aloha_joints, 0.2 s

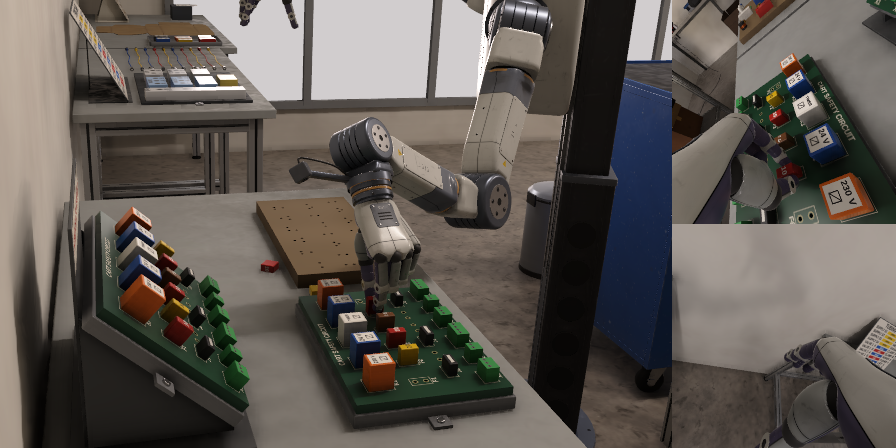R joints 114 27 -97 92 -102 78 -112, 613 -65 327, 0 0 -100, 100 0 0, 96, tips 15 -12 123, 21 106 124, 4 106 125, -13 107 122, -28 104 102. L joints 8 34 52 88 -21 -102 58, 255 752 50, 1 1 -100, 54 -84 -1, 1, tips 15 -36 124, 16 -58 125, 6 -45 63, -10 -42 56, -22 -41 51. Torso joints 726. Base. Camera 149 1815 554, 14 -93 -35, -99 -17 4
[0.145, 0.587, 0.915, 1.535, -0.370, -1.789, 1.018, 0.01, 0.015, -0.036, 0.124, 0.016, -0.058, 0.125, 0.006, -0.045, 0.063, -0.010, -0.042, 0.056, -0.022, -0.041, 0.051, 1.989, 0.465, -1.694, 1.610, -1.788, 1.358, -1.960, 1.00, 0.015, -0.012, 0.123, 0.021, 0.106, 0.124, 0.004, 0.106, 0.125, -0.013, 0.107, 0.122, -0.028, 0.104, 0.102, 0.726, 0.000, 0.000, 0.000]

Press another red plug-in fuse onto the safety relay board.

[0.141, 0.573, 0.916, 1.508, -0.370, -1.757, 1.031, 0.00, 0.018, -0.058, 0.115, 0.020, -0.036, 0.116, 0.006, -0.045, 0.062, -0.010, -0.043, 0.056, -0.021, -0.040, 0.052, 1.988, 0.458, -1.694, 1.604, -1.787, 1.359, -1.961, 1.00, 0.015, -0.012, 0.123, 0.021, 0.106, 0.124, 0.004, 0.106, 0.125, -0.013, 0.107, 0.122, -0.028, 0.104, 0.102, 0.726, 0.000, 0.000, 0.000]
